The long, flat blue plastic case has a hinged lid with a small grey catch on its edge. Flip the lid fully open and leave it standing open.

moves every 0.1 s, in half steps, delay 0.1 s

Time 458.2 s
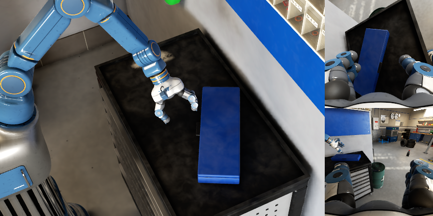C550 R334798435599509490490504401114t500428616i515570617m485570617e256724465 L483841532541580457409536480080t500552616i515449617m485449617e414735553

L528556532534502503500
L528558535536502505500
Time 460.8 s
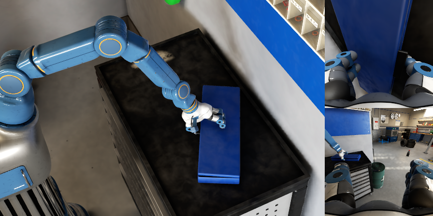C550 R334798435599509490490504401114t500428616i515570617m485570617e256724465 L506878545547588499412547503080t500552616i515449617m485449617e436767546

L508446499
L517436499501500498500t500499501
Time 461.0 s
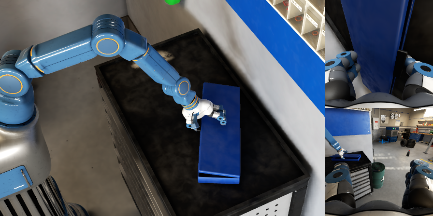C550 R334798435599509490490504401114t500428616i515570617m485570617e256724465 L507873545547588499412547503080t500552616i515449617m485449617e435764543

L528428498500500497500
L540424497498500496500
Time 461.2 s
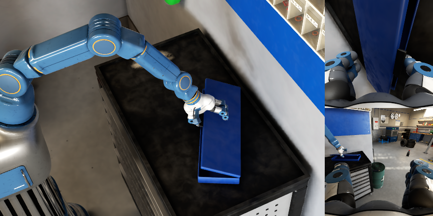C550 R334798434599509490490504401114t500428616i515570617m485570617e256724465 L509865545548588499412548503080t500553616i515449617m485449617e433760539

L552424495500500494500
L563432494501500493500
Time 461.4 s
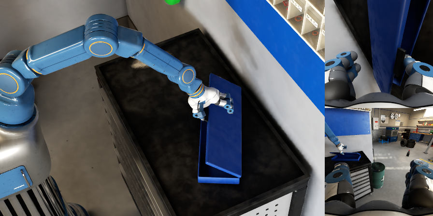C550 R334798435599509490490504401114t500428616i515570617m485570617e256724465 L514857545549587498413550503080t500552616i515449617m485449617e432757536

L572444494501500493500t500499500
L575458493499500492500
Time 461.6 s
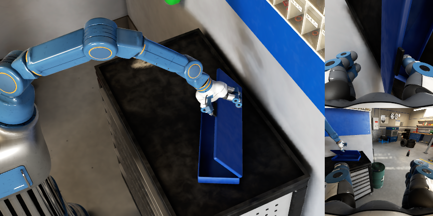C550 R334798434599509490490504401114t500428616i515570617m485570617e256724465 L522849544552586499414552503080t500552616i515449617m485449617e432757532

L575470493501500490500
L566480497499498492500
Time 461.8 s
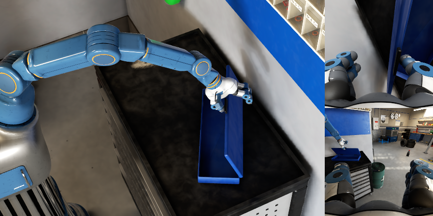C550 R334798434599509490490504401114t500428616i515570617m485570617e256724465 L530845543554584499416554503080t500552616i515449617m485449617e433761530

L554490496498500493500
L542496497500500494500t500499499
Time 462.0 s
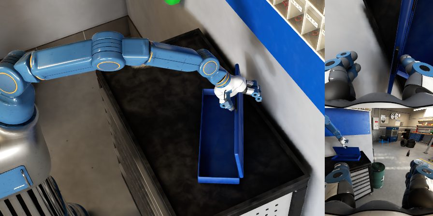C550 R334798434599509490490504401114t500428616i515570617m485570617e256724465 L537843542557582499418557502080t500552616i515449617m485449617e436767530

L533498499501500496500
L521500497501500496500t500500499
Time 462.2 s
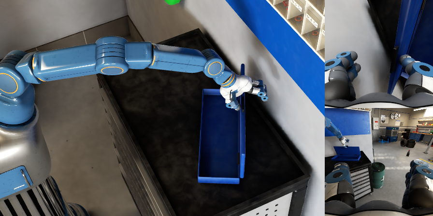C550 R334798435599509490490504401114t500428616i515570617m485570617e256724465 L541843542558582499418558502079t500551616i515449617m485449617e437773531

L514500499t500501500
hold
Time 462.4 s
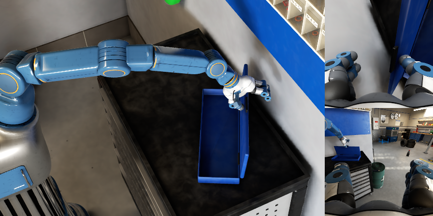C550 R334798434599509490490504401114t500428616i515570617m485570617e256724465 L543843542559581499419559502079t500552615i515449617m485449617e438776531

hold
hold
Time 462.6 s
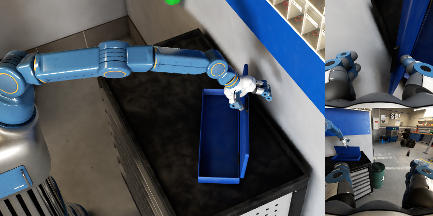C550 R334798434599509490490504401114t500428616i515570617m485570617e256724465 L544843542559581499419559502080t500553616i515449617m485449617e439777531

hold
L496498502498500499500t500503501i500497500m500497500
L487492502t500510500i500491500m500491500
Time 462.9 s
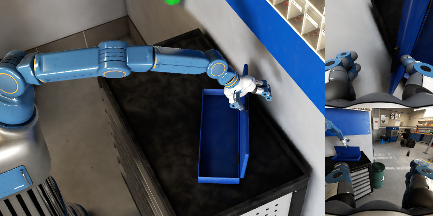C550 R334798434599509490490504401114t500428616i515570617m485570617e256724465 L544843542559581499419559502081t500553616i515449617m485449617e439777531

L473478503499502504500t500515500i500486500m500486500
L459462504499502513500t500516499i500485500m500485500e484450488
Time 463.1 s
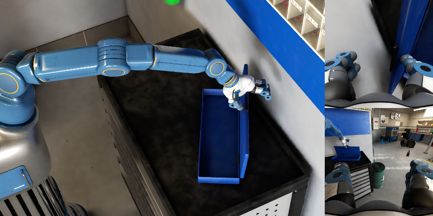C550 R334798434599509490490504401114t500428616i515570617m485570617e256724465 L543842542559581499419559502086t500556616i515447618m485447618e438774531

L449450506501500517500t500510500i500490500m500490500
L442444505501500520500
